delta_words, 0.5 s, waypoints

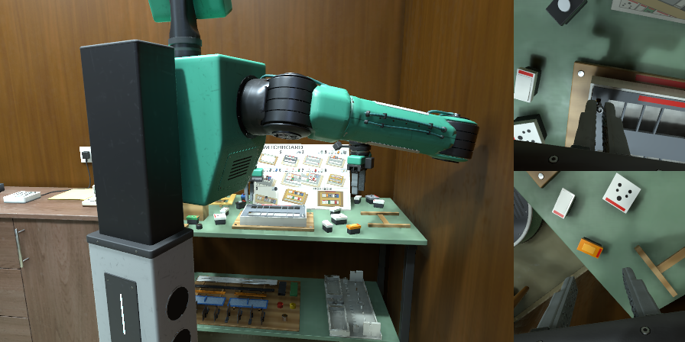R 347 302 1169, -1 100 -1, 59 1 81, 52. L -37 381 1361, -1 100 0, 99 1 -15, 8. Base. Camera 459, 0 20 98, 100 2 0

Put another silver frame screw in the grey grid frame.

R right 0 L left 2 down 4 near 1 close 8 B500500500
